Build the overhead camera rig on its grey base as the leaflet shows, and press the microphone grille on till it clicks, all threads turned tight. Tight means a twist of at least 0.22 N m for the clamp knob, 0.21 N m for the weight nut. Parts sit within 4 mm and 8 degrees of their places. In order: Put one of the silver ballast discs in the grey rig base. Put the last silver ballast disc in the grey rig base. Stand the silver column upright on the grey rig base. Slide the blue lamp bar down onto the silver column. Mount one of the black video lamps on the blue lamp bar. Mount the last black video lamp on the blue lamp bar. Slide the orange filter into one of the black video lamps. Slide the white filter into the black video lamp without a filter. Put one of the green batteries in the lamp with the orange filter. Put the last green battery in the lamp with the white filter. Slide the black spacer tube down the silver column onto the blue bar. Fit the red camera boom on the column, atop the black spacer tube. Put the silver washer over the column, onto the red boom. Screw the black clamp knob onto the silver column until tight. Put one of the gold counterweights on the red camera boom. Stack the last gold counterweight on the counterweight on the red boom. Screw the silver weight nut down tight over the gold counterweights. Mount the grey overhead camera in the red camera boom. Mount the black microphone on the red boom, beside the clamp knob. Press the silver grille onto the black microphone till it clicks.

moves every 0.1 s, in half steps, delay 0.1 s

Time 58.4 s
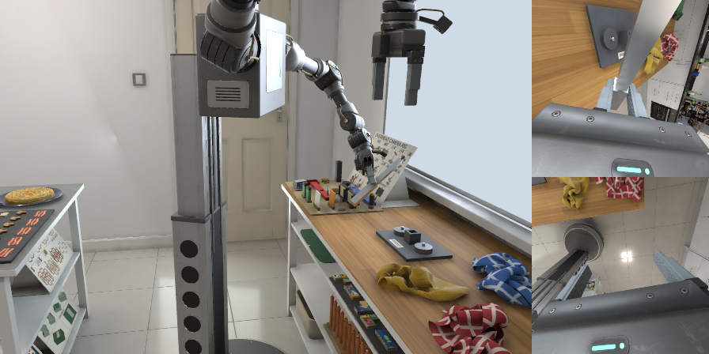C515 R563521468500600500527500404110e502434460 L603617649514566427472432433023e564519726

L520494467498526469500
L520494467500526470500
L521494465500526470500
L521494465500524468500
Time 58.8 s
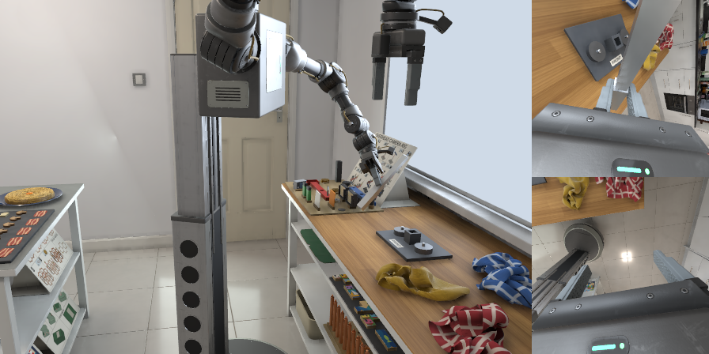C515 R563521468500600500527500404110e502434460 L608616642514563424446440441023e568521722

L521494465500524468500
L521494465499524467500
L523494466498524469500
L522496464500524468500
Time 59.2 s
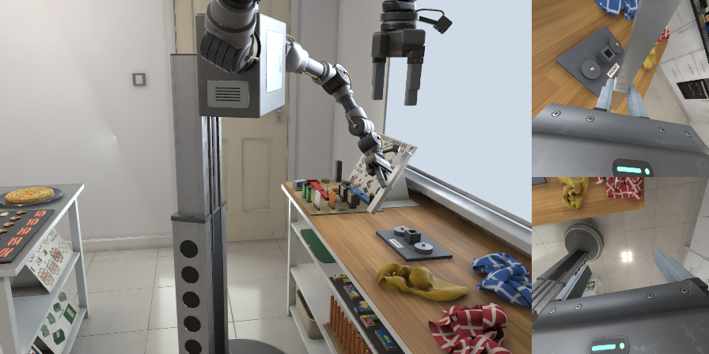C515 R563521468500600500527500404110e502434460 L612615635514559421424455452023e572523718

L524494462500522468500
L523494460500522468500
L526494459499522467500
L527494457499522465500e526506463
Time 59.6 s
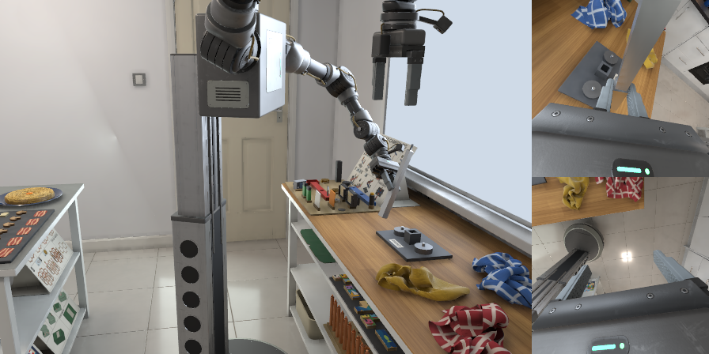C515 R563521468500600500527500404110e502434460 L616614628515557419411472464023e575524713

L527496457501522466500
L530494454500520468500
L530494454502518470500
L527494455500512480500
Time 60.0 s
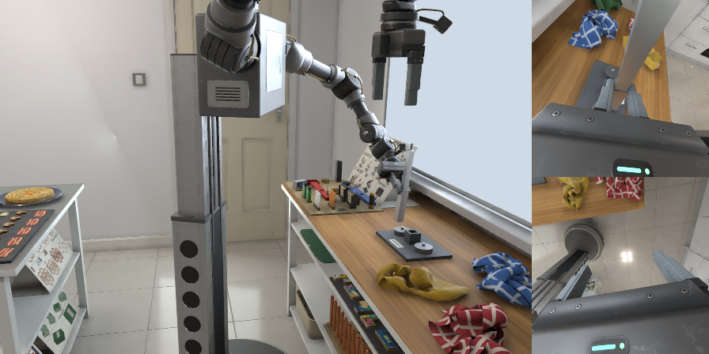C515 R563522468500600500527500404110e502434460 L622614619515553417403494478023e580526705

L526496459
L519498471
L512496481
hold
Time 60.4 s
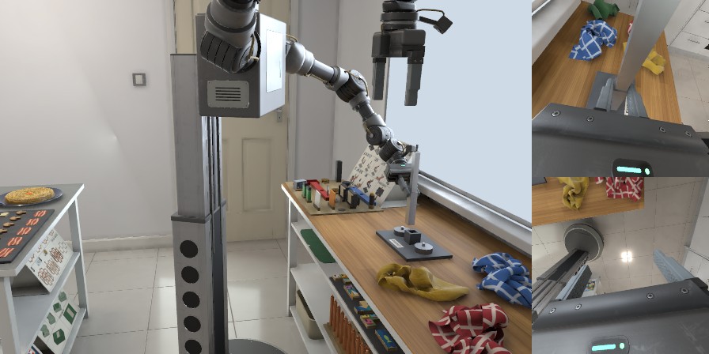C515 R563522468500600500527500404110e502434460 L627613611515553416402500482023e584528698

hold
hold
hold
hold
hold
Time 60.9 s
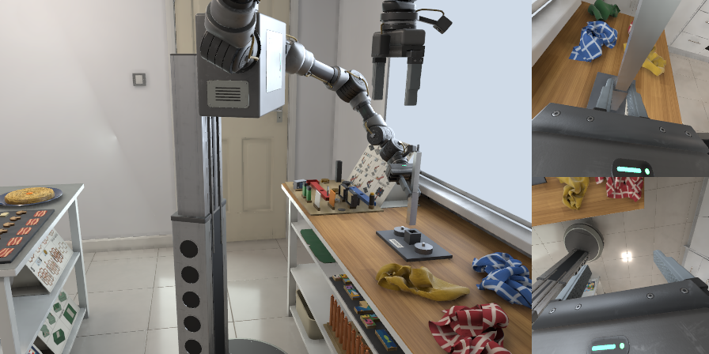C515 R563521468500600500527500404110e502434460 L627613611516553416402500481023e584528698

L502502486
L503504473
L502508468501502498500
L503510477
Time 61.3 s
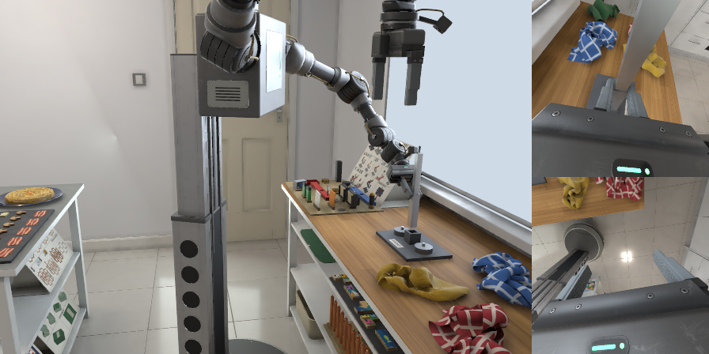C515 R563521468500600500527500404110e502434460 L628614607515553416402500482023e585529694

L501512487
L500514496
L499518502
L499518502
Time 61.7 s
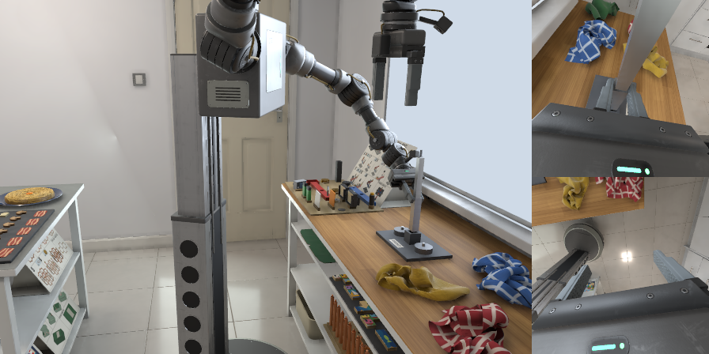C515 R563522468500600500527500404110e502434460 L628618605515553417402500482023e585532692

hold
L500508500
hold
hold
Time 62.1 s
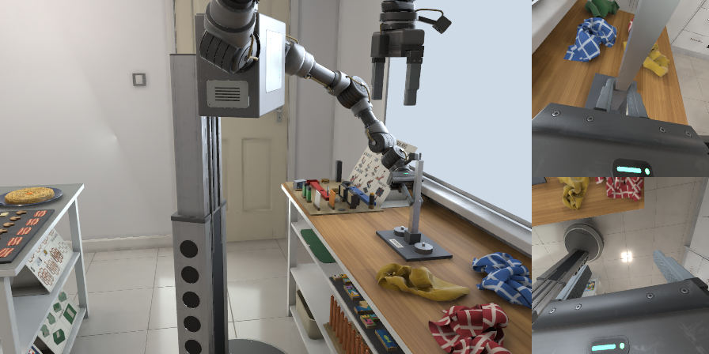C515 R563522468500600500527500404110e502434460 L628619605515553417402500482023e585533691

L499498502500500500500
L499508502
L499530502
L500542500
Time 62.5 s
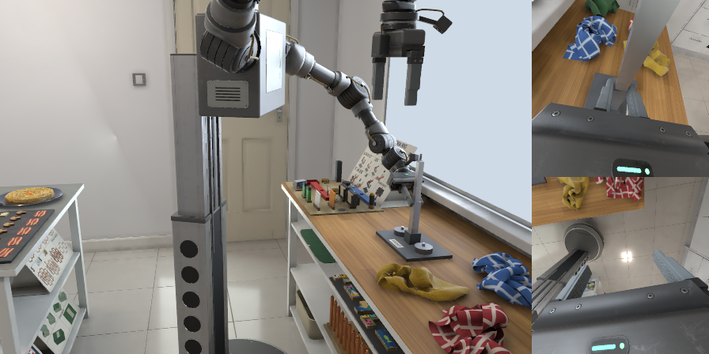C515 R562521468500600500527500404110e502434460 L628621605515553417402500482023e585534691

L500540500
L500526500
hold
hold
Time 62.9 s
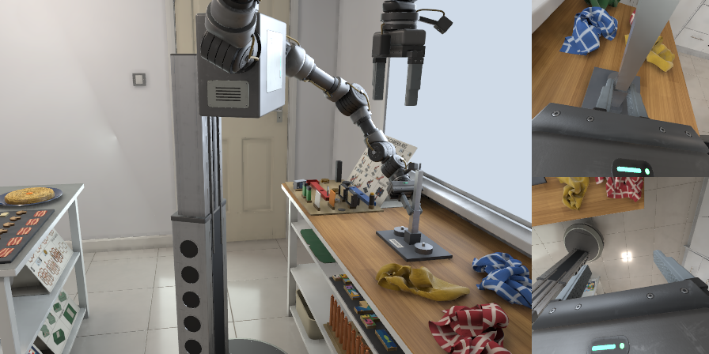C515 R563521468500600500527500404110e502434460 L628628605515553416402500482023e583540687

hold
hold
L500502500502500501510
hold
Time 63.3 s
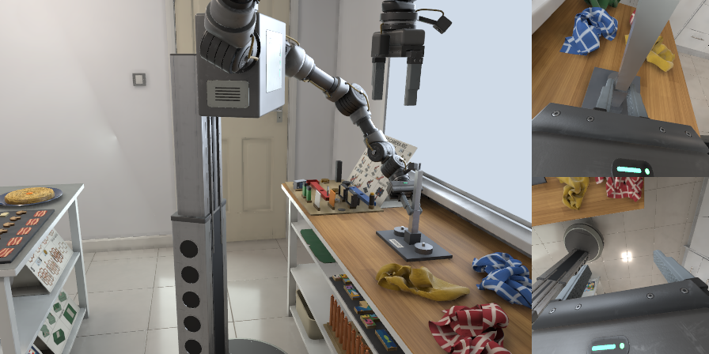C515 R563522468500600500527500404110e502434460 L628628605515553417402500482025e583540687

L500502500
hold
hold
hold
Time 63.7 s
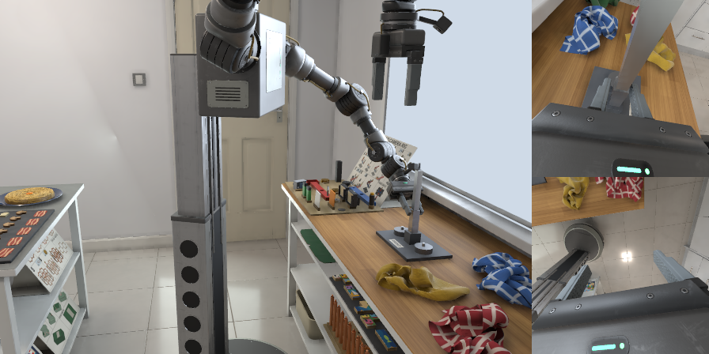C515 R563521468500600500527500404110e502434460 L628628605515554417402500482033e583540686

hold
hold
hold
L496488520
L492476540
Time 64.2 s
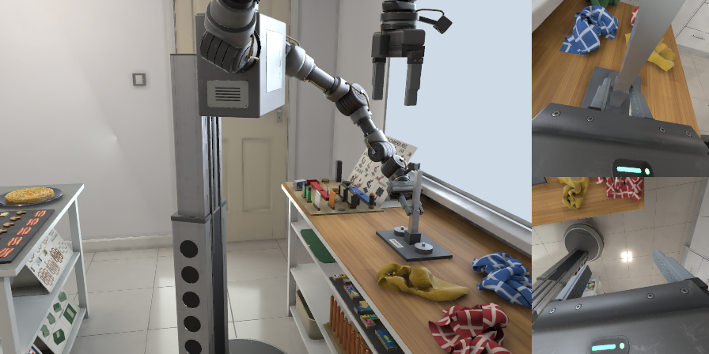C515 R563521468500600500527500404110e502434460 L628628605515554417402500482033e583540686

L491468557502500501500
L487468562506500502500
L489472580513500501500
L485480598520500504500
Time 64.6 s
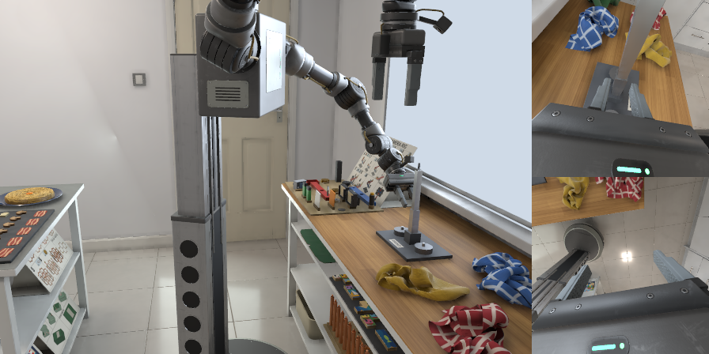C515 R563521468500600500527500404110e502434460 L626622617515556418402500482033e582530699

L485490609526500504500
L485496615530502506500e483448558
L485504619532502507500e475460555
L485508619534500507500e476466546
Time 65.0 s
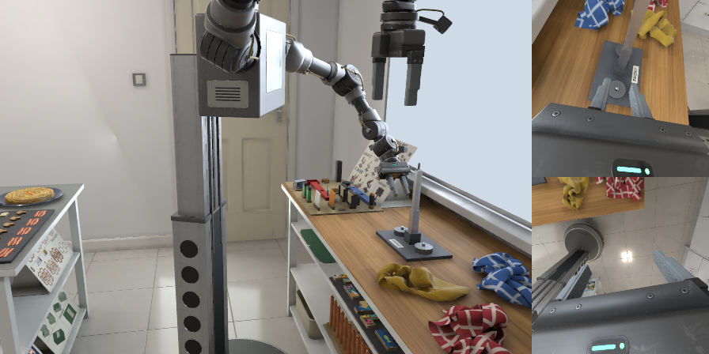C515 R563522468500600500527500404110e502434460 L623620636514568428402501482033e580522708

L486514618534500507500
L488516618536502506503e487474525
L489518621538502507500e490478520
L488520618538500507500e491484516
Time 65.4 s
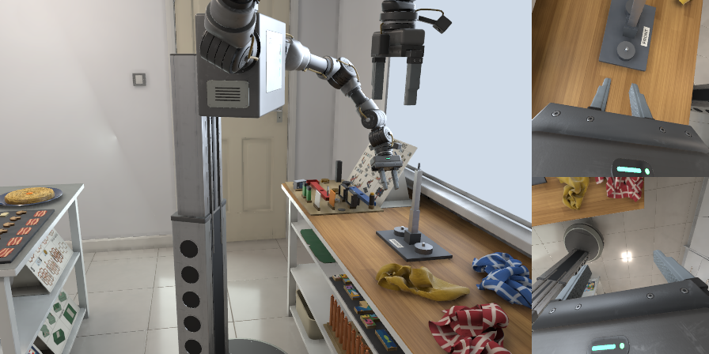C515 R563521468500600500527500404110e502434460 L620623663510585449402501483036e575514718

L487522620538500507500e496490509
L487526620536500508500e492500508
L490526619534500507500e497506503
L488530618534500507500e502508496
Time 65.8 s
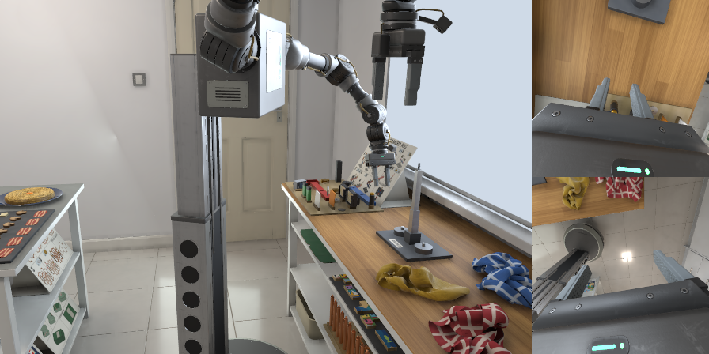C515 R563522468500600500527500404110e502434460 L617627687505596471402500483036e574513720

L488534616534502506500
L488540612531502504500e502526490
L490546602526500504500e502538486
L491550589522500505500
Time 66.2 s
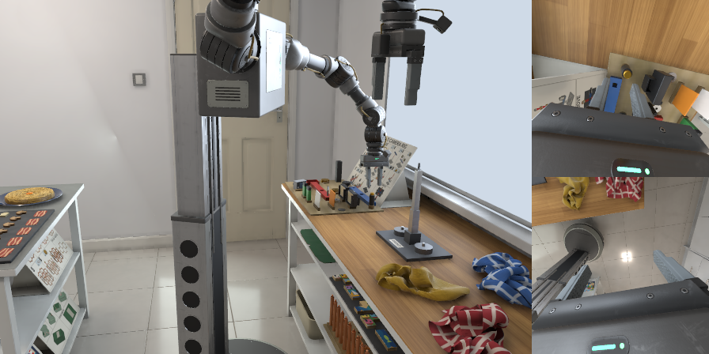C515 R563521468500600500527500404110e502434460 L615633707502599490401500484036e574516719

L494548560
L496542535506500500500
L498530514
L498520504
